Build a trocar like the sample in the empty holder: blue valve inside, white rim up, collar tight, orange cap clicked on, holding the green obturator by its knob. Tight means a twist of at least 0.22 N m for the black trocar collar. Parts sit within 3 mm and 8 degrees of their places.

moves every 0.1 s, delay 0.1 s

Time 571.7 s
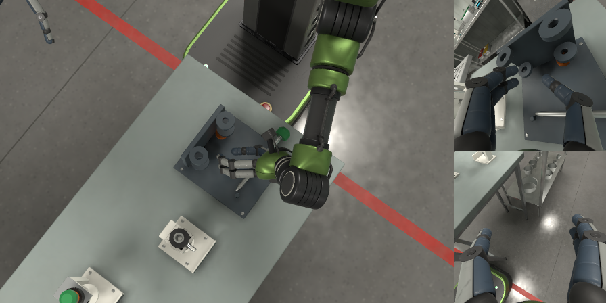C578 R383792380488561422401498513126t500425646i512574647m488574647e454742450 L506805312418551525555559559037t500528645i512473646m488474647e560742369

L506515517520488497500
L506516518519488497500
L505517518519488496500
L504519519518489496500
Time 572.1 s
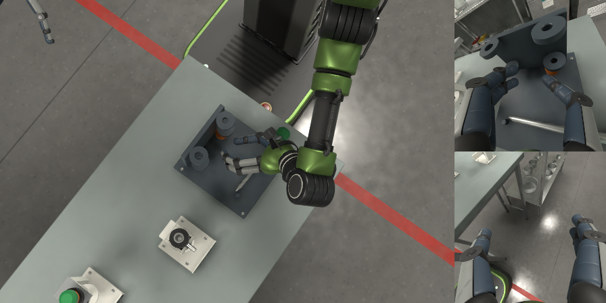C578 R383792379488561422401498513126t500425646i512574647m488574647e454742450 L507811318416548525546540579037t500528645i512473646m488474647e561742368

L503520519515491496500
L502519518511493497500
L502513513
hold
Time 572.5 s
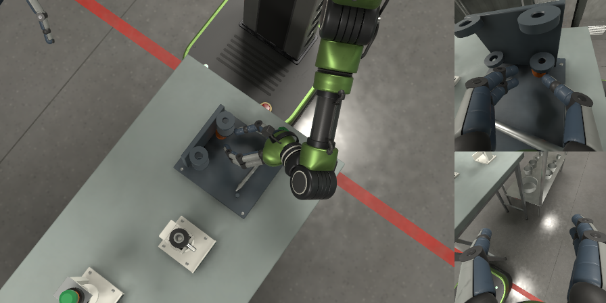C578 R383792380488561422401498513126t500425646i512574647m488574647e454742450 L508817324415547524538524589037t500528645i512473646m488474647e561742368

hold
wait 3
L500499500
L499500500
hold
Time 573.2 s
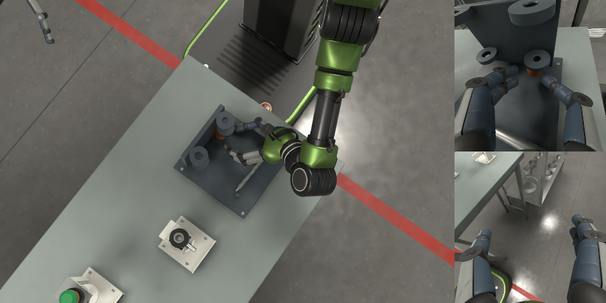C578 R383792380488561422401498513126t500425646i512574647m488574647e454742450 L508818325415547524538523590037t500528645i512473646m488474647e561742368

L500500500
hold
hold
L498501503500502500500
L494502506500504500500
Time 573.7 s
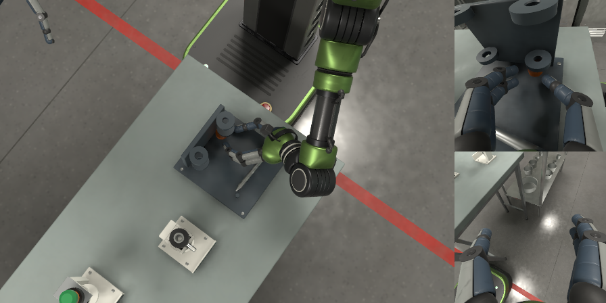C578 R383792380488561422401498513126t500425646i512574647m488574647e454742450 L508819325415547524538523590037t500528645i512473646m488474647e561742367

L491502507500506500500
L490502508500507500500
L490502507
L491502508500504500500
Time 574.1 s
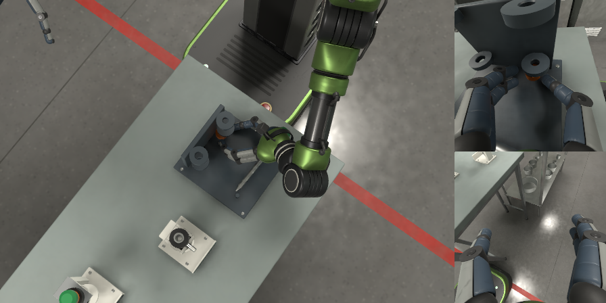C578 R383792380488561422401498513126t500425646i512574647m488574647e454742450 L505820327417547530544523587037t500528645i512473646m488474647e559741365

L491501506
L492500506500502500500t500497500i500504500m500503500
L494500503i500502500
L496500500t500494499i500504500m500505499
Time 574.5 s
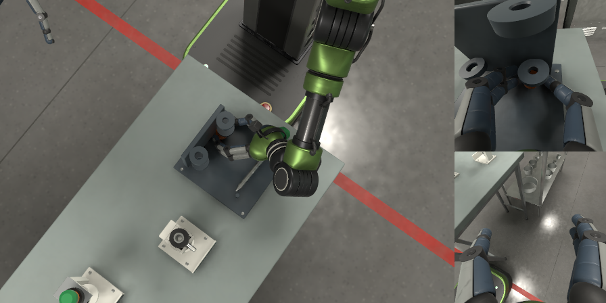C578 R383792380488561422401498513126t500425646i512574647m488574647e454742450 L501820329418547532547523585035t500526645i512474646m488475647e557741365

L498499498t500491498i500506499m500508498
Li500506499
Lt500503501i500500501m500498501
Lt500503502i500502501m500498501
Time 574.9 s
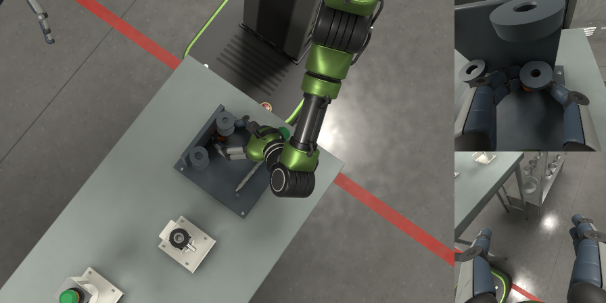C578 R383792379488561422401498513126t500425646i512574647m488574647e454742450 L500820329418547533547523585024t500520644i512480646m488479646e557740364

Lt500499500i500499500m500501500
Lt500494499i500503500m500505499
Li500503499
Lt500497499i500502499m500504499
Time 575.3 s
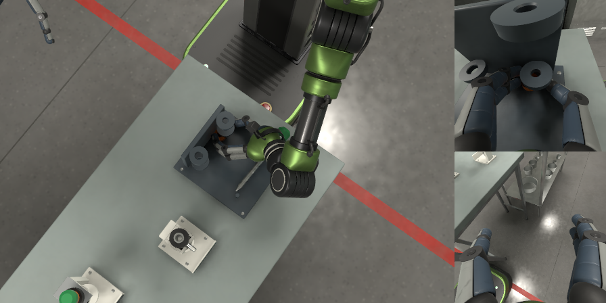C578 R383792380488561422401498513126t500425646i512574647m488574647e454742450 L501820329418547533547523585023t500520645i512481646m488478647e557740364

Lt500497499m500505499
Li500501500
Li500501500
Lt500496499m500506498
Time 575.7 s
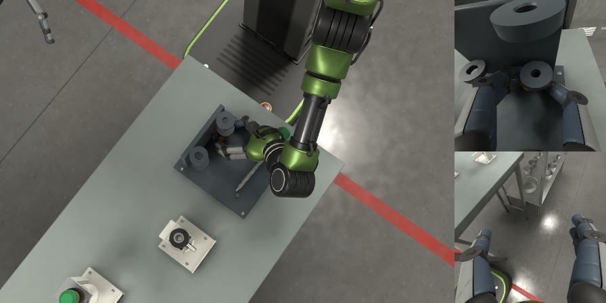C578 R383792380488561422401498513126t500425646i512574647m488574647e454742450 L500820329418547533547523585022t500520645i512482645m488478647e557740364

Li500502500
Lm500507498
L503499497500499500500t500495499
L505499492500498500500
L507499489500497500500i500501500
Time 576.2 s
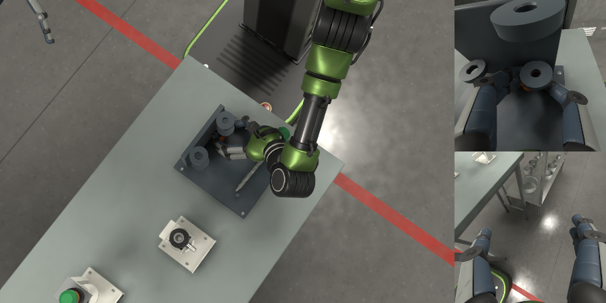C578 R383792380488561422401498513126t500425646i512574647m488574647e454742450 L501820328418547532546523586021t500519645i512484645m488479647e557740363

L507499488500496500500m500508498
L508499488500494500500t500494498i500502499
L508499487500491500500
L509499487500487500500m500509498
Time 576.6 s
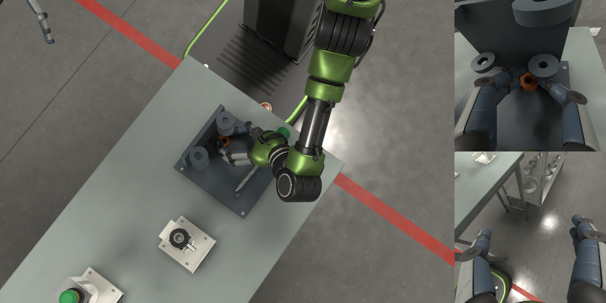C578 R383792379488561422401498513126t500425646i512574647m488574647e454742450 L503820323416547528542522588020t500519645i512485645m488478647e559740362

L509499486499485500500i500501500
L509499487499485500500
L509500488500486500500m500510497
L508500489500489500500
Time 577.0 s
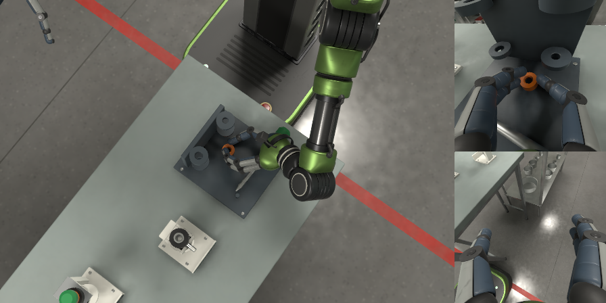C578 R383792380488561422401498513126t500425646i512574647m488574647e454742450 L506820318413547513526523594019t500518645i512486645m488478647e561741366

L506501491500492500500
L504500494500495500500
hold
hold
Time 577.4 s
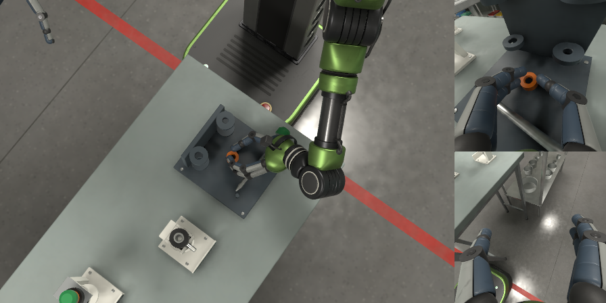C578 R383792379488561422401498513126t500425646i512574647m488574647e454742450 L508820315412547504517523596019t500518645i512486645m488478647e562741367

hold
Lt500496499m500507498
L501500500500499500500t500499500m500502500
Lt500501500i500499500m500499500
L501499500500498500500t500502500i500498500m500498500
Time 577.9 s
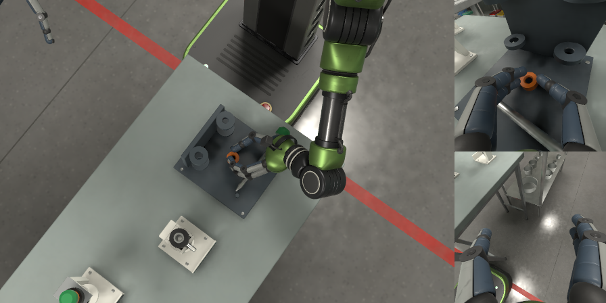C578 R383792380488561422401498513126t500425646i512574647m488574647e454742450 L508820315412547504516523596020t500519645i512486645m488478647e562742367

Lt500503500i500496500m500497500
L500497500t500504500i500495500m500496500
L500491499500498499500t500507500i500490501m500495499
L500485498501497497500t500507500i500490501m500497499
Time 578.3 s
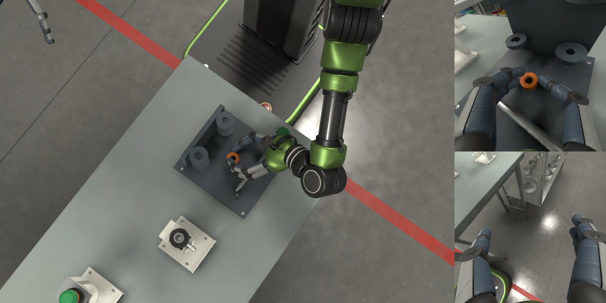C578 R383792380488561422401498513126t500425646i512574647m488574647e454742450 L508820314412547502515522596027t500523645i512482645m488474647e563742368

L499484496503494492500i500492501
L499487493505491488500t500501500i500496501m500501500
L499491492506489485500
L499493491506487484500
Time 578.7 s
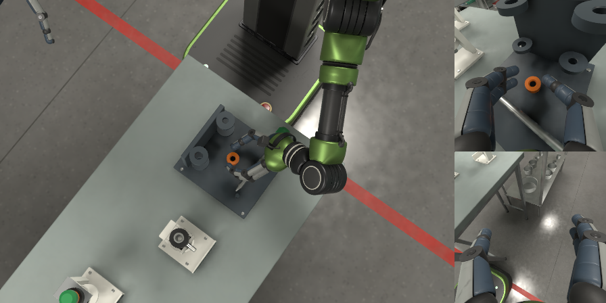C578 R383792380488561422401498513126t500425646i512574647m488574647e454742450 L508815312418557497509517598038t500528645i512473646m488472646e563743374

L500495491506486484500
L500496491506485485500
L501496492507485485500
L501496493507485486500
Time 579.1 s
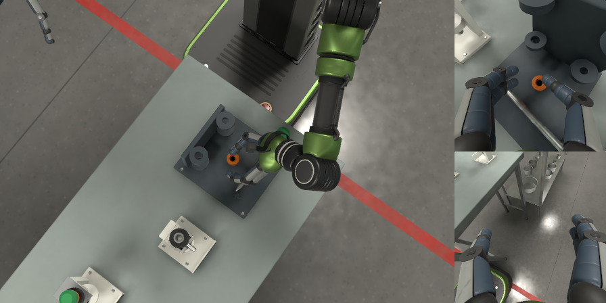C578 R383792380488561422401498513126t500425646i512574647m488574647e454742450 L508814309431572490494509599037t500528645i512473646m488473647e562744377

L502496494506484486500
L502496495506484486500
L502496496506483487500
L502495496506483488500
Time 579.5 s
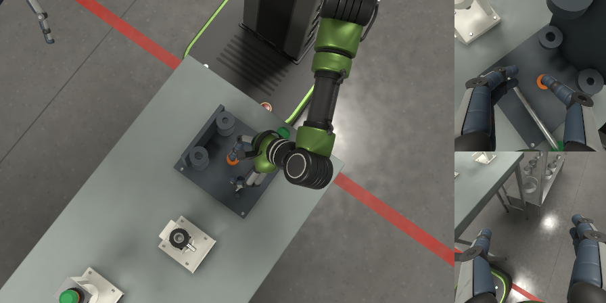C578 R383792380488561422401498513126t500425646i512574647m488574647e454742450 L509813306448584484476503597037t500528645i512473646m488473647e562744379

L502495498506482488500
L502495499506482488500
L502495501507482489500
L501495501507482490500
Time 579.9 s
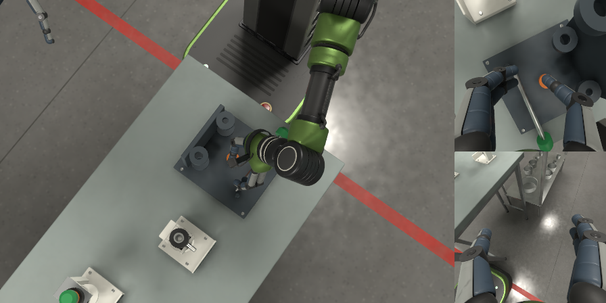C578 R383792380488561422401498513126t500425646i512574647m488574647e454742450 L509812305465592482456501590037t500528645i512473646m488473647e562744381

L501494503507481491500
L500494504507481491500
L499494505507481491500
L498495506507480492500
